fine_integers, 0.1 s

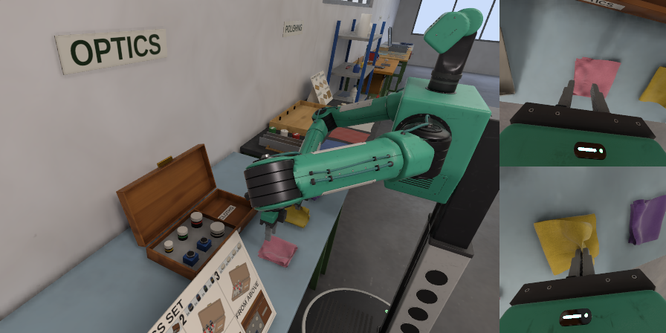R 419 -27 56, 1 -33 -94, 3 -94 33, 2. L 431 254 106, 0 -1 -100, 1 -100 1, 33. Base. Camera 155 1039 829, 38 -79 -48, -88 -46 6
41914,-2721,5569,27999,414,80,244,43141,25407,10633,31335,153,-47,3279,0,0,0

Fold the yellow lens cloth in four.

41989,-3955,4283,27652,409,53,0,43157,25417,10624,31335,154,-57,3279,-6,-5,-3
